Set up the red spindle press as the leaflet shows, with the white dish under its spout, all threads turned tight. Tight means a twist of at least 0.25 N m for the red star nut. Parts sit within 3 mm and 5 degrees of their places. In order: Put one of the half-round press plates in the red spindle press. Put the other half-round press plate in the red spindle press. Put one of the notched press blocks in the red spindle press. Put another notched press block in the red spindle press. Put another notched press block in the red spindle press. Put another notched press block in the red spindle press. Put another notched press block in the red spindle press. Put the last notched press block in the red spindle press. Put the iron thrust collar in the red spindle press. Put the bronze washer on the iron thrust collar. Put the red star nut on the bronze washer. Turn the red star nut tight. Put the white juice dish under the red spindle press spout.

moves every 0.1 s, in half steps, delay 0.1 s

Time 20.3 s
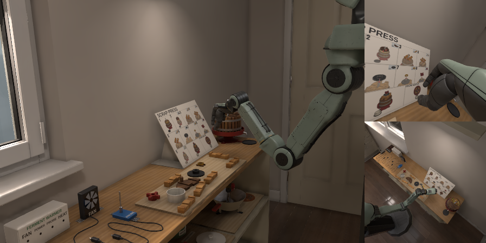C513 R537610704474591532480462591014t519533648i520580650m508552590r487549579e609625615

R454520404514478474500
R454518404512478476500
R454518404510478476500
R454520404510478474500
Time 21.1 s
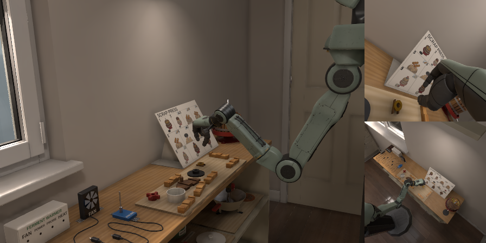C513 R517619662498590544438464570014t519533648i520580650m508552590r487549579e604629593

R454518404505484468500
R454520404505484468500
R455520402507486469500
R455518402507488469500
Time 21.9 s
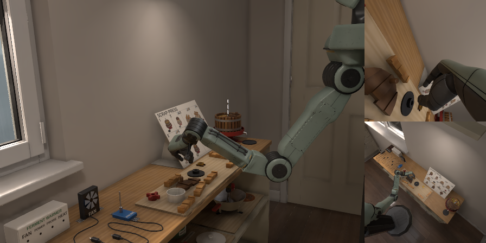C513 R498627619531576557416494554014t519533648i520580650m508552590r487549579e586621576

R467518421503500488500
R478514442501500496500
R490510465
R495504485
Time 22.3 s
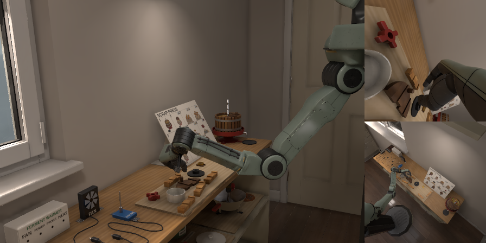C513 R492630603537572559415500553014t519533648i520580650m508552590r487549579e579615567

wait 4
R500500500
hold
hold
R505516507500498498500
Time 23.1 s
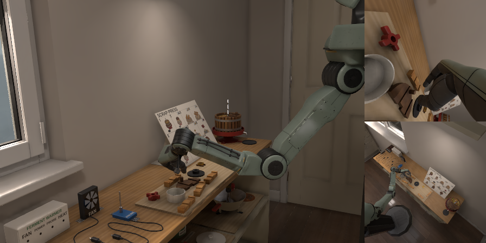C513 R492630602536572559415499553014t519533648i520580650m508552590r487549579e578614566

R509534514
R509538514
R508534510t500502500i500497500
R506526508t500505500i501494500
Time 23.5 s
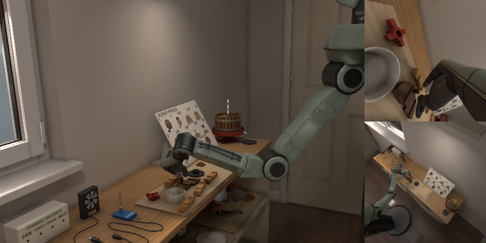C513 R493636604537572559415500552014t519533648i520580650m508552590r486549579e581617568

R503518505i501494500
R502510502t500504500i501494500
Rt500503500i501494500
R500500500t500503500i501494500
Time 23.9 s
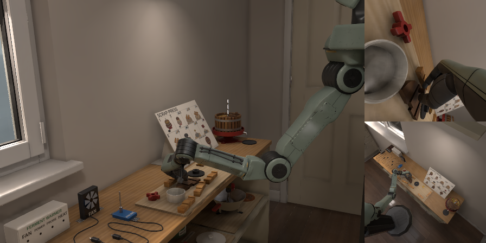C513 R494641605537572559415500552006t520538648i521573651m508552590r487549579e583618568

Rt500504500i501494500
Rt500501500i500497499
Rt501506498i501492497m500500498r500500499
Rt501513496i502487495m500499496r500500496
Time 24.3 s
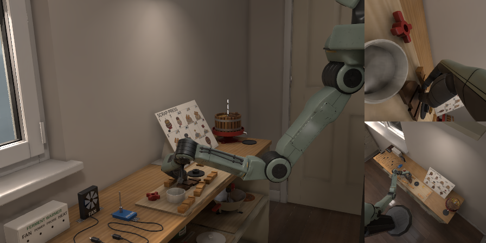C513 R494641605536572559415500552002t519539649i522569651m508552590r487549579e583618568

Rt502517495i503484494
Rm500500496r500500496
Ri502484494m500500496r500500497
R502498502m500500496r500500497
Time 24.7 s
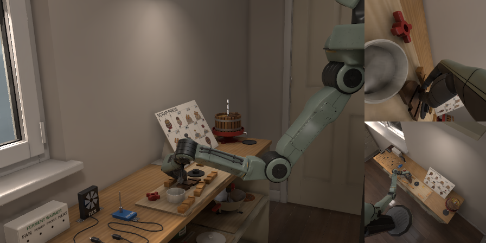C513 R494641605536572559415500552000t520540648i523568650m508551585r487549575e583618568

R503486513m500500496r500501497
R508470528
R515462553m500500496r500501497
R522460577
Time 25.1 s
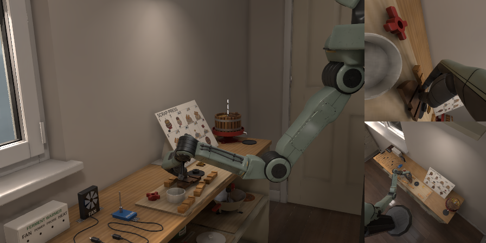C513 R494637608536572559415500552000t520540648i522568650m508552580r486550571e583618570

R524462592m500501497r500501497
R525464598
R527468598502498500500
R527468598t501516495m500502499r500501499
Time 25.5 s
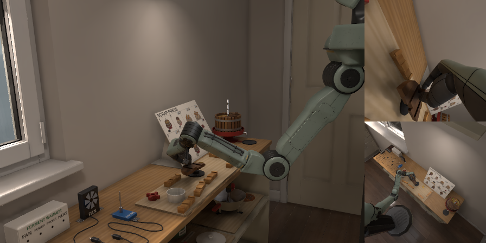C513 R500629627536572559415500552001t520540648i522568650m508553577r486551568e585620578

R527470598500498502500
R527470598500498502500
R527472600502496502500
R525470600
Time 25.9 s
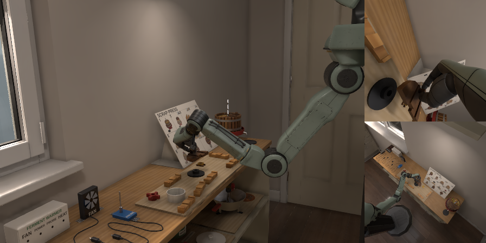C513 R506623650534573559414499551002t519540648i522568650m508554576r486552567e587621588

R525470598500498502500
R525472600499498504500
R524472602501498504500
R525472600502496502500
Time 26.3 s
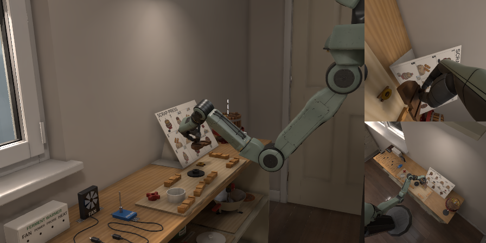C513 R511616672532574560413498549002t519540648i522568650m508554576r486552567e588619599

R525474598500496502500
R527474600499498504500
R525472600501498504500
R525472600
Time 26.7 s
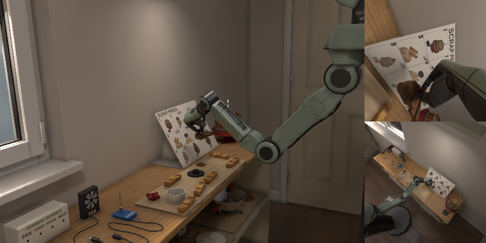C513 R517610697529574560412496547002t519540648i522568650m508554576r486552567e588613615

R527474600500498502500
R527474598499496504500
R527474598
R527476600501498504500
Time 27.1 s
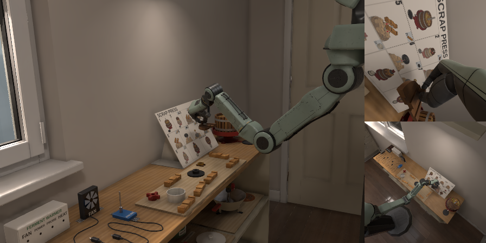C513 R522605717527575560411495546002t519540648i522568650m508554576r486552567e589608625

R527476600501498504500
R527478598501496504500
R529478599
R531480599499498504500
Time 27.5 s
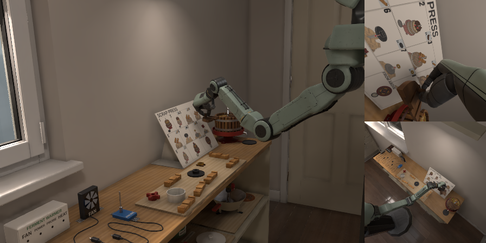C513 R528599740524576561411493544002t519540648i522568650m508554576r486552567e592598638

R531482599
R533484598502498502500
R538488597501496504500
R542494594
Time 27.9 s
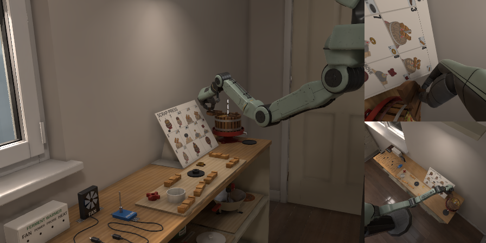C513 R536596762523576560410492544002t519540648i522568650m508554576r486552567e595585652

R546502586
R545510572
R536514547
R523512524
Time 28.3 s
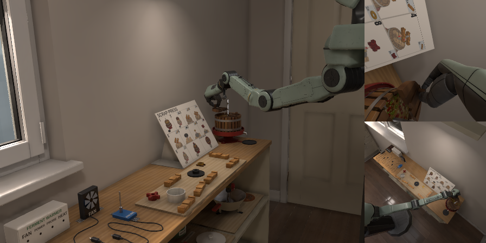C513 R546596781521577561410491543002t519540648i522568650m508554576r486552567e601570662

R510508509
hold
hold
hold
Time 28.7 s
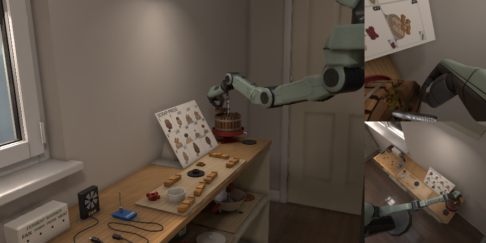C513 R549598785520577561410490542002t519540648i522568650m508554576r486552567e603568664

hold
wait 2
R505508495499500504500
R512516492499500506500
R515518497499500506500
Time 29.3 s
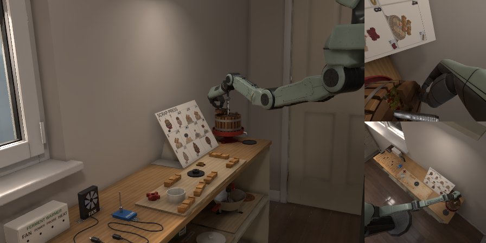C513 R550600784519577561410488542002t519540648i522568650m508555576r486552567e604572663

R510512500501500506500t503516495
R504510501509500504500
R502506498518500500500
R499508494518502494500
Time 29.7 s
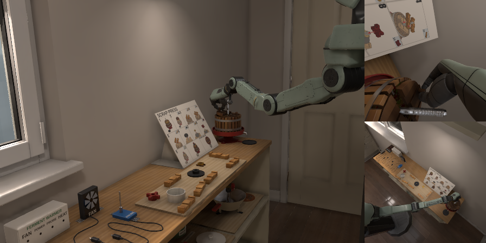C513 R552602784516574566410483541002t520540648i522568650m508555576r486552567e606580661

R500508492512502491500
R497512495503500488500
R494516499493500484500t501512496i502488496
R493518505487500485500t501504499i501496499
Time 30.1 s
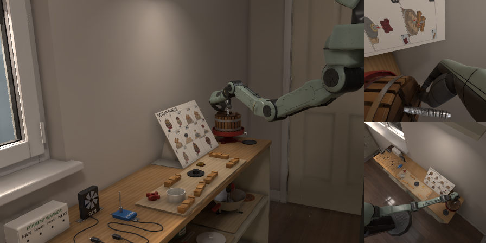C513 R552604783522570568410488541002t520540648i522568650m508554576r486552567e605583659

R492514506486500489500t500499500i500501500
R495506503
R498500498498500498500t500499500
R500500498i500501500
